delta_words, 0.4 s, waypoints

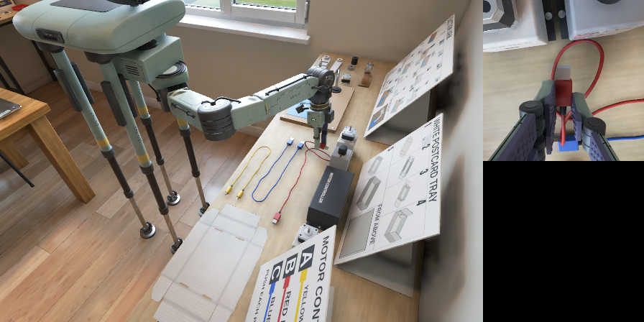R 249 697 806, 11 99 -8, -59 0 -81, 15. Base. Camera 750, -4 69 72, 100 5 0

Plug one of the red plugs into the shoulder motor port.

R right 24 down 4 away 32 ccw 8 close 14 B500500500
